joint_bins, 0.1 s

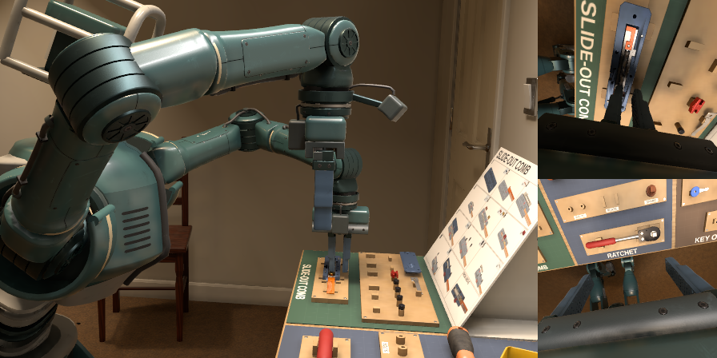R joints 143 39 -117 95 -50 98 -132, 412 -202 251, 0 0 -100, 0 -100 0, 110. L joints 112 52 -114 104 102 -81 -44, 454 250 34, 0 0 -100, 100 -5 0, 15. Torso joints 257. Base. Camera 403 -1007 432, -7 98 -18, 100 8 2

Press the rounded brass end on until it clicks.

129 129 128 129 128 128 128 255 130 129 130 129 130 125 128 34 128 128 128 128
